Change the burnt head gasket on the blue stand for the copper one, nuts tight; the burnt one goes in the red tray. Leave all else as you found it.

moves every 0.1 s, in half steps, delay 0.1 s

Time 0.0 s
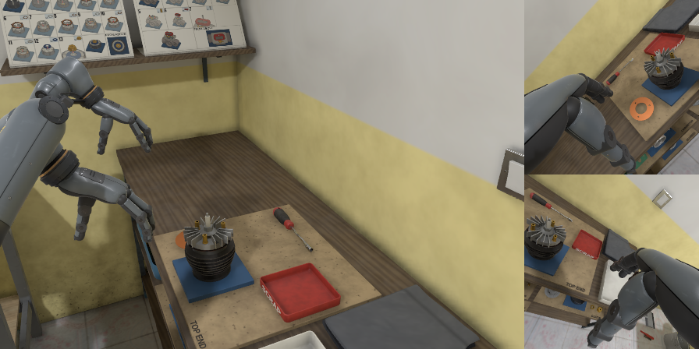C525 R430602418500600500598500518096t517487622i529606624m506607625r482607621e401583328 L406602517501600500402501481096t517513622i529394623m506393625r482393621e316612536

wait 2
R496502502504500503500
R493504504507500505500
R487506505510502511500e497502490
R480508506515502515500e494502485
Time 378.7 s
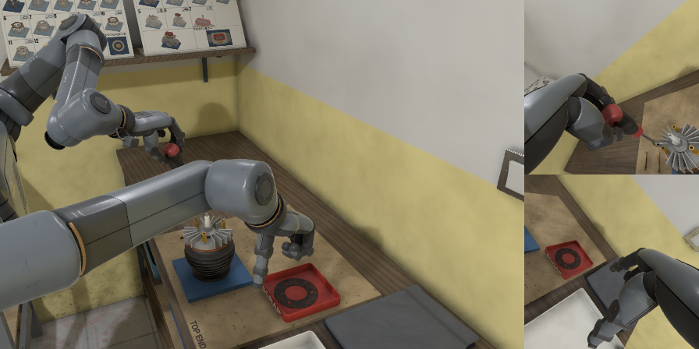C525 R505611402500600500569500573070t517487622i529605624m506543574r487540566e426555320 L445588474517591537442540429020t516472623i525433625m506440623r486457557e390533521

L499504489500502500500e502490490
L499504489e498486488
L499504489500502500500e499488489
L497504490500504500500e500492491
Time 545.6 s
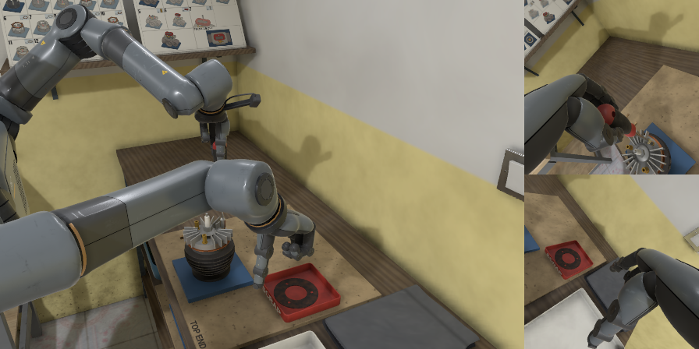C525 R505611402500600500569500573070t517487622i529605624m506543574r487540566e426556320 L471594486500600500508500400024t517473623i526431625m506432624r486458557e396527504

L498500501498584501500t506463484i498521493m500517493r500500499
L498500501500572500500
L501500502499564498500m500518492
L503500501497560499500
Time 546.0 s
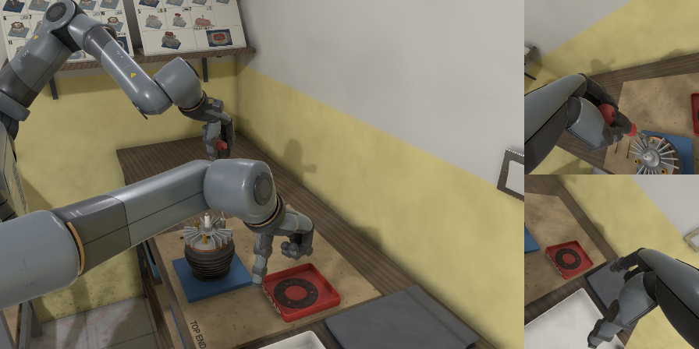C525 R505611402500600500569500573070t517487622i529605624m506543574r487540566e426556320 L471594486499600501448500414024t516472623i526431625m506433624r486457557e385526517

L500500500498560501500t505467486i498520494m500516494e461510541
L498500501500558500500t506463483i498522492m500518492
L501500502500558500500
L501500502498560501500t504466486i498520494m500516494
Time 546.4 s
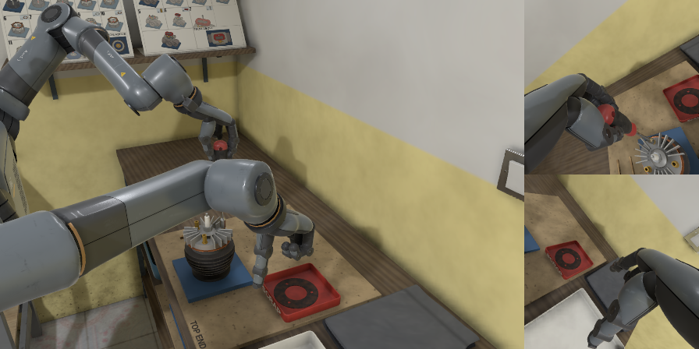C525 R505611402500600500569500573070t517487622i529605624m506543574r487540566e426556320 L471594486500600501416500446024t517472623i526431625m506433624r486458556e377528526

L501500502497560499500t504463483i498522492m500517492
L501500502499560498500i498522493e472518528
L501500502500560500500m500516493
L501500502498560501500
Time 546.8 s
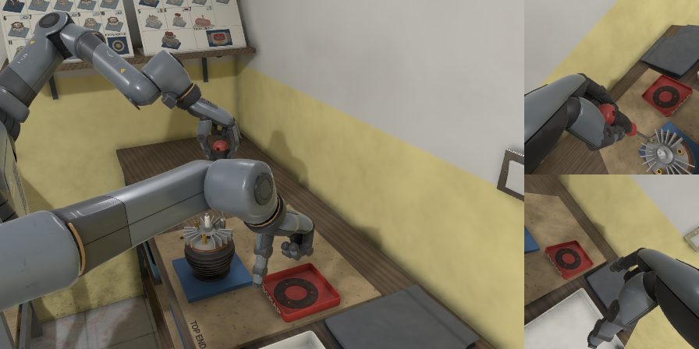C525 R505611402500600500569500573070t517487622i529605624m506543574r487540566e426556320 L471594486500600501401500487024t519472623i526431625m506433624r486458556e371533533

L503500501498560501500
L503500501498562501500
L503500501498562501500t499463483i498523492
L502500499498562501500
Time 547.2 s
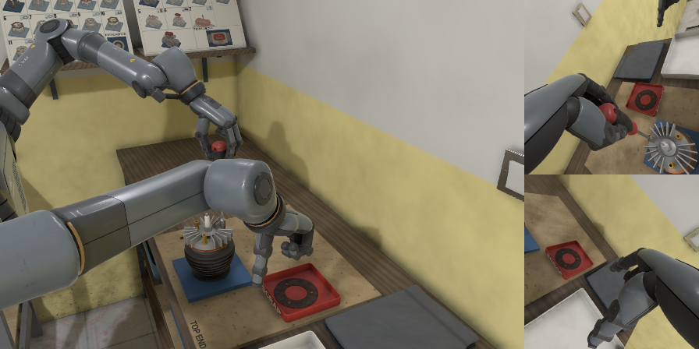C525 R505611402500600500569500573070t517487622i529605624m506543574r487540566e426555320 L471594486500600501405500531023t523472623i526430625m506435624r486458556e369538538

L503500496498554501500t496462483e519524506
L502500495498538501500
L500500496500528500500t496463483m500511495
L500500496501524502500
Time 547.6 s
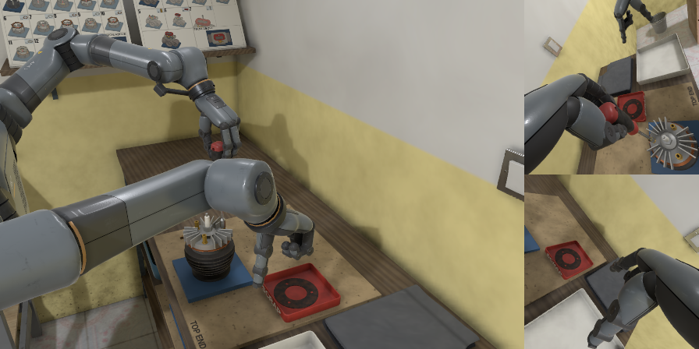C525 R505611403500600500569500573070t517487622i529605624m506543574r487540566e426555320 L471594487500600500422500563022t523472623i526430625m506437623r486458556e372543539

L500500496499522503500
L499500494498522501500t495463483
L497500495500524500500
L497500495501524502500
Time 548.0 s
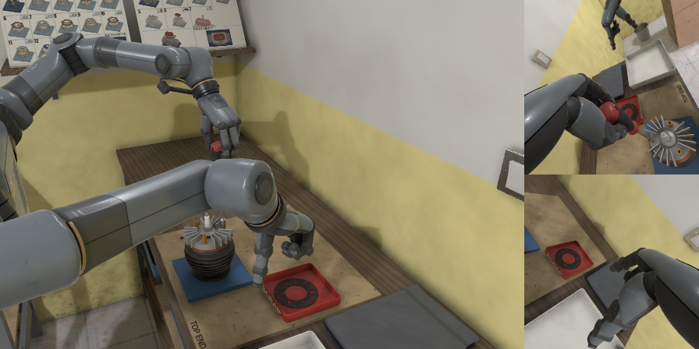C525 R505611403500600500569500573070t517487622i529605624m506543574r487540566e426555320 L471594487501600500432501573021t522472623i526430625m506438623r486458556e374546540

L499500494501524502500t494463483m500510495
L497500495501524502500
L497500495501524502500
L497500495501524502500e519506492
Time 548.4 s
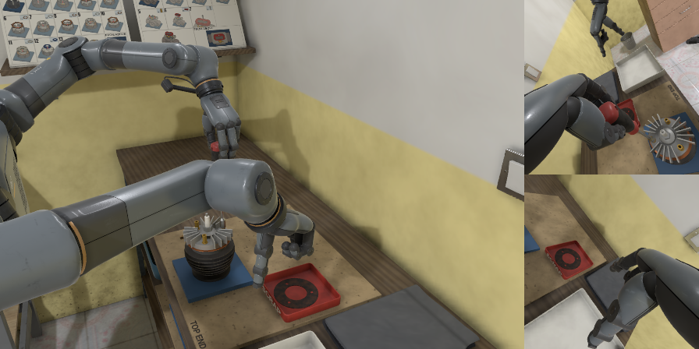C525 R505611403500600500569500573070t517487622i529605624m506543574r487540566e426555320 L471594487501600500444500583021t520471623i526430625m506438623r486458556e377548540

L497500495501526502500t495464483
L499498498500492500500
hold
hold
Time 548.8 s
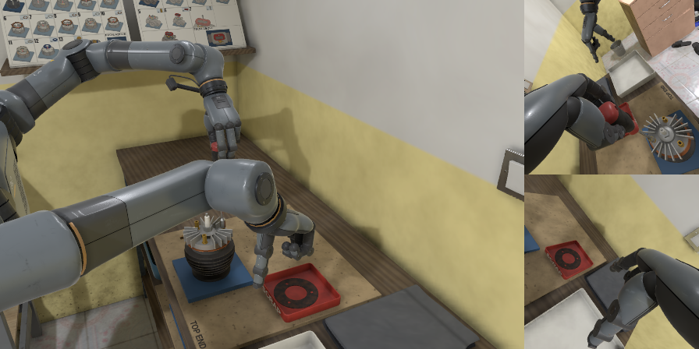C525 R505611402500600500569500573070t517487622i529605624m506543574r487540566e426556320 L472594487500600500449500586021t519471623i526430625m506438623r486458556e378549539

hold
hold
L500500496501486502500t498481494i499512497m500505498
L499500494501468502500t501500500i500501500m500500501
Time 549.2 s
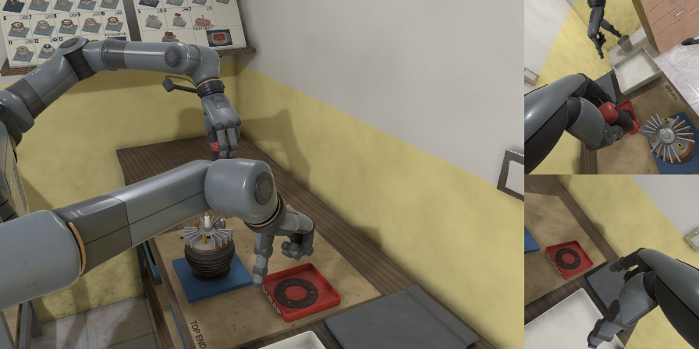C525 R505611402500600500569500573070t517487622i529605624m506543574r487540566e426556320 L472594487501600500445501584021t517471623i526430625m506437623r486458556e377549539

L497500495501476502500t501501500i500499500m500499500
L498500496504492498500t501501500i500498500m500499500
L499502498520490483500t500501500i500498500m500498500
L496502497537480467500t500502500i500497500m500497500e461450491
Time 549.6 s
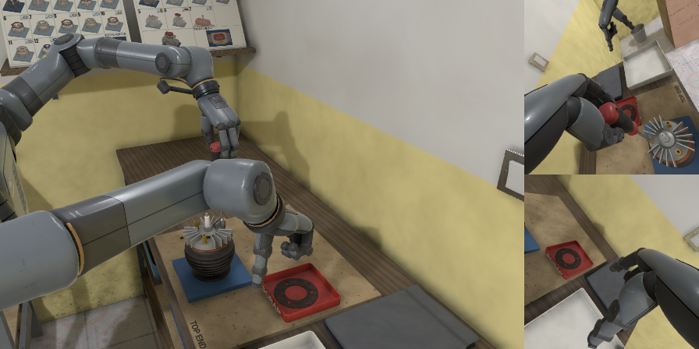C525 R505611402500600500569500573070t517487622i529605624m506543574r487540566e426556320 L471594486500600501433500574026t517474623i526428625m506435624r486458556e375546540

L491502491545476461500t500509500i501492500m500490500r500501504
L488502486549476460500t500513500i501489499m500486500r500502506
L491504487552476461500i501493499r500502507
L498508488556474461500i500499500r500501506
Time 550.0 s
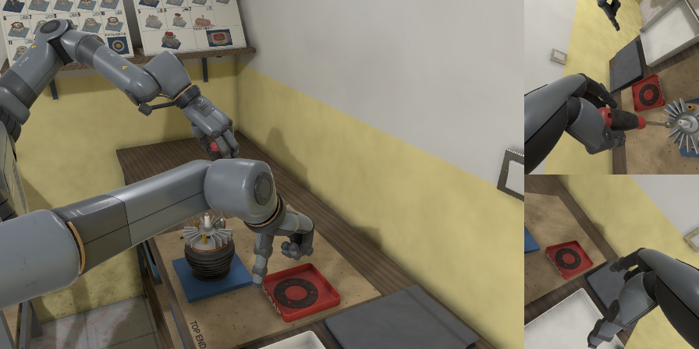C525 R504611402500600500569500573070t517487622i529605624m506543574r487540566e426555320 L471594486523592533421498561042t517481623i527420625m506426624r487459560e369537537

L503510489567470460500m500497500r500500504
L502506490557476466500
L500500491529490482500r500500501
L498498496509498495500r500500501
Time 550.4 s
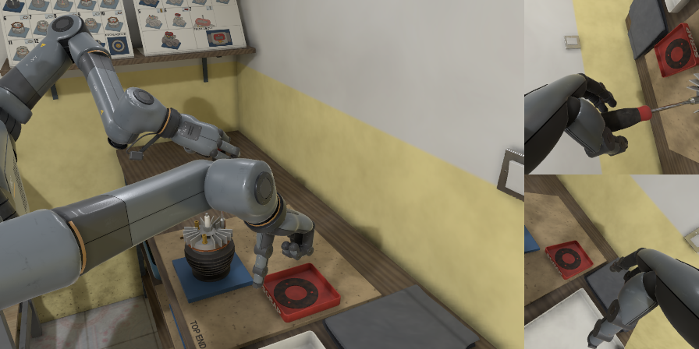C525 R505611402500600500569500573070t517487622i529605624m506543574r487540566e426555320 L471595485534561572410499544052t517487623i527419625m506419624r487460566e381534529

hold
hold
hold
hold
